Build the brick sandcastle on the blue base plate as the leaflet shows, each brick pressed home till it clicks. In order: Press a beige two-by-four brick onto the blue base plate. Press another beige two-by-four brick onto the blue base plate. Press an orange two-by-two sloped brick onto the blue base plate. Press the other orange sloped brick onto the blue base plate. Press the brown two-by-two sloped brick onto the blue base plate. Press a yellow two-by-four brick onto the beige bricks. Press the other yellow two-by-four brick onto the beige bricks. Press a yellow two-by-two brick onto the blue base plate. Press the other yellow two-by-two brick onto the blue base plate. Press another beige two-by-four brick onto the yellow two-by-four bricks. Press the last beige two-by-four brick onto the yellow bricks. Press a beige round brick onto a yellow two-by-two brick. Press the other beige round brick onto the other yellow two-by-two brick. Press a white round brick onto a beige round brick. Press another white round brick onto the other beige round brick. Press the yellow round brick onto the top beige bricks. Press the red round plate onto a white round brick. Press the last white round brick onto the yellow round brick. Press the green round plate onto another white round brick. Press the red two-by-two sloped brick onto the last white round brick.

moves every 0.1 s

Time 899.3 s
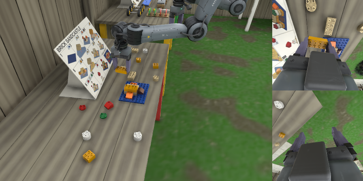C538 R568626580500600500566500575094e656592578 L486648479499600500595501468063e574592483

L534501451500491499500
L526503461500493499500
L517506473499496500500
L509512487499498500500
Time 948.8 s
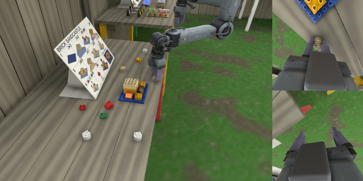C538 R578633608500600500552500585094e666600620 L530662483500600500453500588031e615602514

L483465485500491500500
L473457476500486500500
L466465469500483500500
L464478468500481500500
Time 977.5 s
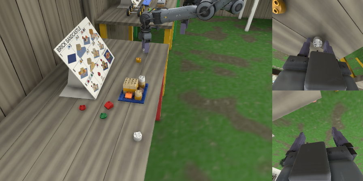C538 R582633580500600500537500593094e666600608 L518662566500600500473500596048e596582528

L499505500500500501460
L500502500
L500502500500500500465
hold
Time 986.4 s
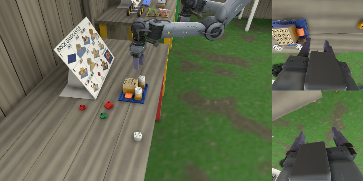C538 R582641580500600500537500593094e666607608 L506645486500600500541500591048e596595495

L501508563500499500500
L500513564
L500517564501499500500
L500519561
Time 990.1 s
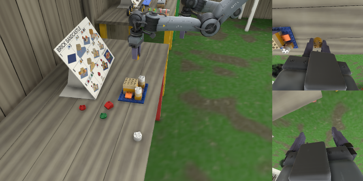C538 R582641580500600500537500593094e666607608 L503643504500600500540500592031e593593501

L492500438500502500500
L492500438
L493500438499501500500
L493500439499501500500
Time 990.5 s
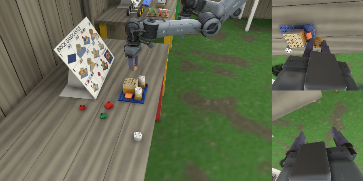C538 R582641580500600500537500593094e666607608 L499643476500600500542500591031e588588489

L493499447
L494500457500501500500
L497504473
L499507487
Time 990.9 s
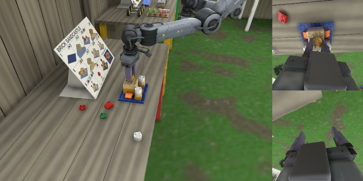C538 R582641580500600500537500593094e666607608 L497643458500600500543500590031e583581479

L500507497
hold
L499501500
hold
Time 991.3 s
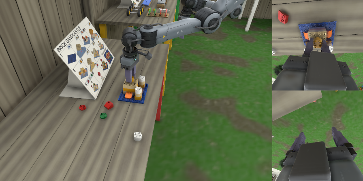C538 R582641580500600500537500593094e666607608 L497646456500600500544500590031e583580479

hold
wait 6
L500500501
L501500501
L501501500
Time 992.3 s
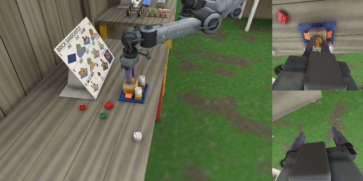C538 R582641580500600500537500593094e666607608 L497646456500600500543500590031e583580479

L500503500
L500505500
L501506500
L502508501
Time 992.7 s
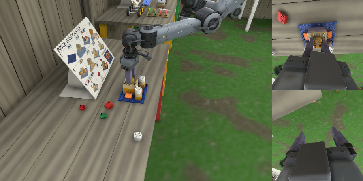C538 R582641580500600500537500593094e666607608 L497647456500600500544500590031e583580479

L503509501
hold
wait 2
L502503501500500500510
L501500500500500500506
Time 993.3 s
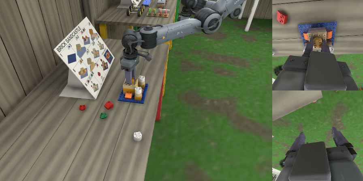C538 R582641580500600500537500593094e666607608 L497647456500600500543500590031e583581479

hold
L500500500
hold
hold
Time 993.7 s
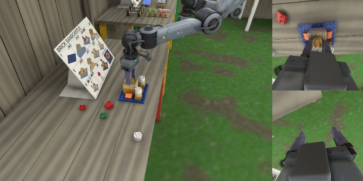C538 R582641580500600500537500593094e666607608 L497647456500600500543500590037e583581479

hold
hold
L500492500
L500485500
L500483500
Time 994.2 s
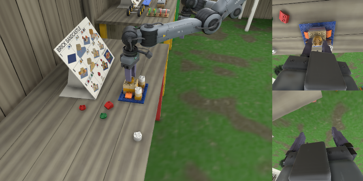C538 R582641580500600500537500593094e666607608 L497643456500600500543500590037e584581479

L500485500
L500491500
hold
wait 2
B501503500
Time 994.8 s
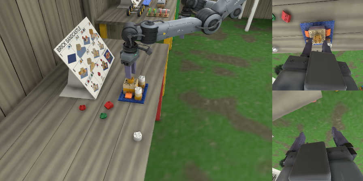C538 R582641580500600500537500593094e666607608 L497640456500600500543500590037e584581479

B505510500
B511520500
B517530500
B521539500
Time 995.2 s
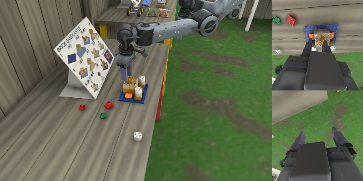C538 R576641575500600500537500593094e659607602 L490640451500600500543500590037e577581474

B525546500
B528551500
B529555500
B530556500
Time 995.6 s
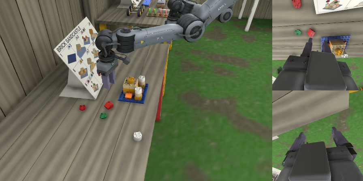C538 R556641558500600500537500593094e640607585 L470640434500600500543500590037e557581457

B530555500
B528552500
B525547500
B522540500
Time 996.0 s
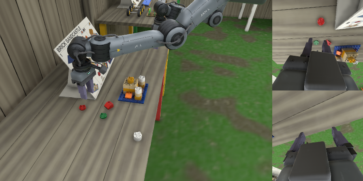C538 R535641540500600500537500593094e619607568 L449639416500600500543500590037e537581440

B518532500
B513523500
B507513500
hold
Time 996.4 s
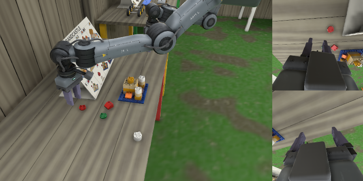C538 R525641533500600500537500593094e609607560 L440639409500600500543500590037e527581432

hold
hold
hold
hold
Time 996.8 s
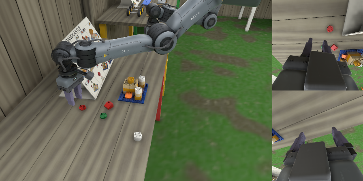C538 R526641533500600500537500593094e610607560 L441640409500600500543500590037e527581432

hold
hold
hold
hold
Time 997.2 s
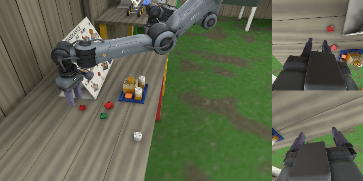C538 R526641533500600500537500593094e610607560 L440640409500600500543500590037e527581432

L500508504500505500511
L500517509500512500500
L500527517500522500500
L499532524500530500500
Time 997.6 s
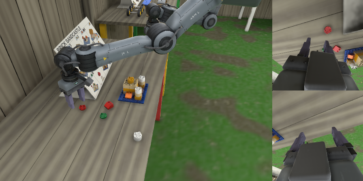C538 R526641533500600500537500593094e610607560 L440649414500600500565500576048e527581432

L499527527500533500500
L499518525500533500500
L499511519500525500500
L500506511501515500500
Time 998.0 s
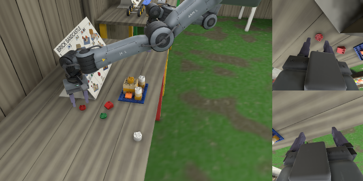C538 R526641533500600500537500593094e610607560 L440656424500600500591500542048e525580434

L500504505501507500500
L500503501
hold
hold
L501503500500499500500
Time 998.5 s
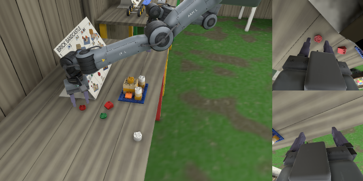C538 R526641533500600500537500593094e610607560 L440657425500600500592500539048e525579434

L502508501500498500500
L501514501
L500517500500499500460
L500512499500500500460
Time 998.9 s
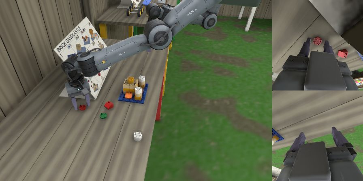C538 R526641533500600500537500593094e610607560 L441662425500600500591499541048e523577434

L500506500500500500460
L500503500
L500502500500500500468
hold
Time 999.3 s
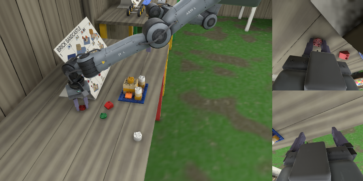C538 R526641533500600500537500593094e610607560 L440664425500600500591500541031e522576434

hold
L501502501
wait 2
R500498500 L501500501
R500493500e500493500 L501495501e502496501
R500486500e500485500 L500487500e501486501
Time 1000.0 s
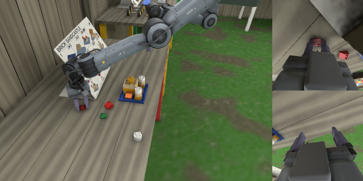C538 R526640533500600500537500593094e610606560 L441664425500600500591500541031e523576434

R500480500e500480500 L499479500e501481500
R500475500e499479500 L500474500e503483499
R500476500e499479500 L501476500e503482499
R500479500e500480500 L501480500e500480499
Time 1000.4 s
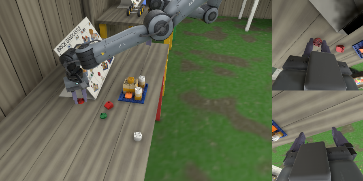C538 R526629533500600500537500593094e609597560 L441653425500600500591500541031e524568434

R500481500e500481500 L500481500e500480499
R500481500e500481500 L500481500e500481500
R500480500e500480500 L500480500e501481500
R500480500e500480500 L500480500e500480500
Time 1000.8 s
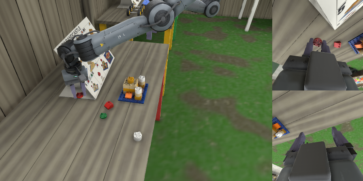C538 R526620533500600500537500593094e609588560 L441644425500600500591500541031e524559434

R500482500e500480500 L500482500e500480500
R500481500e500480500 L500481500e500480500
R500483500e501480500 L500483500e499479500
R500489500e502482500 L500489500e497478500
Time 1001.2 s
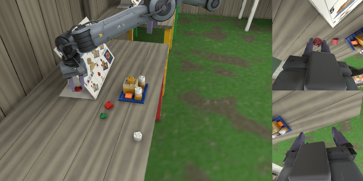C538 R526612533500600500537500593094e609579560 L441636425500600500591500541031e523550434

R500496500 L500496500e498488500
L500499500e500498500
Le501502500
hold
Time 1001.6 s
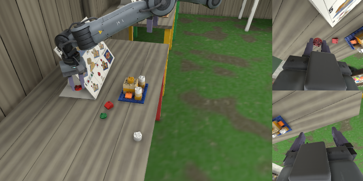C538 R526611533500600500537500593094e610577560 L441635425500600500591500541031e523547434

hold
L508502502500501500500
L518505506500503500500
L534509510500505500500
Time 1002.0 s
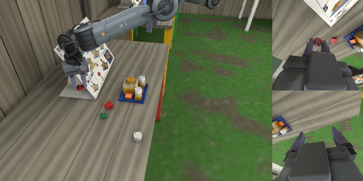C538 R526611533500600500537500593094e610577560 L444636426500600500592500539031e528553434

L547510513500507500500
L556511514500508500500
L559510514500509499500
L560510514500509499500
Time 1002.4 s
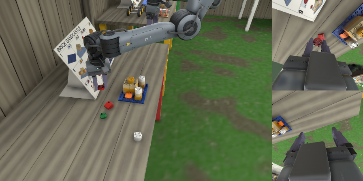C538 R526611533500600500537500593094e610577560 L467640432500600500596500527031e552571438

L559510515500509499500
L559509516500509499500
L557507516500509500500
L551505514500508500500
